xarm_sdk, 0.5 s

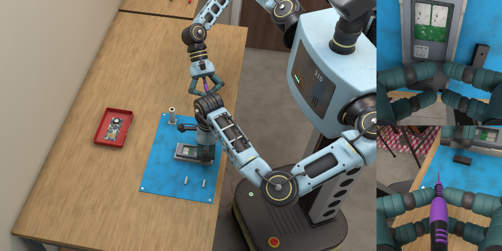R 349 -188 81, 1 75 -66, 98 -13 -13, 3, tips 18 -10 107, 19 9 108, -19 5 109, -19 -4 109. L 411 -35 19, 0 0 -100, -38 -93 0, 4, tips 19 10 109, 19 -10 109, -19 -10 109, -19 10 109. Base. Camera 707 680 1135, -19 -59 -79, -95 31 0
right.set_servo_cartesian([349.5, -188.3, 80.5, -169.1, -47.5, 74.6])
right.set_gripper_position(22)
right.move_thumb(18.2, -9.9, 107.3)
right.move_index(18.6, 9.3, 107.6)
right.move_middle(-18.6, 4.9, 108.7)
right.move_ring(-18.6, -4.4, 108.9)
left.set_servo_cartesian([411.2, -35.2, 19.0, 179.9, -0.2, -22.2])
left.set_gripper_position(28)
left.move_thumb(18.6, 9.8, 108.8)
left.move_index(18.6, -10.1, 108.7)
left.move_middle(-18.6, -10.0, 108.6)
left.move_ring(-18.6, 9.9, 108.7)
base.move(0.0, 0.0, 0.0)

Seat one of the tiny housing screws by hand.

right.set_servo_cartesian([349.5, -188.3, 80.6, -169.1, -47.4, 74.6])
right.set_gripper_position(0)
right.move_thumb(17.2, 0.2, 100.1)
right.move_index(26.6, -5.7, 93.6)
right.move_middle(-18.6, -13.1, 92.2)
right.move_ring(-18.6, 13.6, 91.6)
left.set_servo_cartesian([411.6, -34.8, 17.5, 179.9, -0.1, -22.1])
left.set_gripper_position(30)
left.move_thumb(18.6, 9.5, 109.3)
left.move_index(18.6, -9.6, 109.4)
left.move_middle(-18.6, -9.8, 109.1)
left.move_ring(-18.6, 9.5, 108.7)
